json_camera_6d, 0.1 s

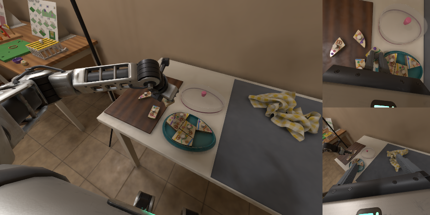R 471 1 120, -25 -37 90, 96 -21 18, 110. L 32 -47 535, 31 22 92, 81 44 -38, 14. Base. Head 17 49. Camera 476, 0 -65 -76
{"right": {"position": [0.471, 0.001, 0.120], "rotation": [-0.122, -0.908, -0.402, 0.962, -0.208, 0.178], "gripper": 0.110}, "left": {"position": [0.032, -0.047, 0.535], "rotation": [0.495, -0.868, 0.041, 0.810, 0.444, -0.383], "gripper": 0.014}, "base": [0.000, 0.000, 0.000], "head": [0.294, 0.860]}

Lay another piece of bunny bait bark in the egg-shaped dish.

{"right": {"position": [0.471, 0.001, 0.120], "rotation": [-0.121, -0.907, -0.403, 0.962, -0.208, 0.179], "gripper": 0.110}, "left": {"position": [0.062, -0.033, 0.522], "rotation": [0.376, -0.922, 0.089, 0.895, 0.337, -0.291], "gripper": 0.009}, "base": [0.000, 0.000, 0.000], "head": [0.293, 0.860]}
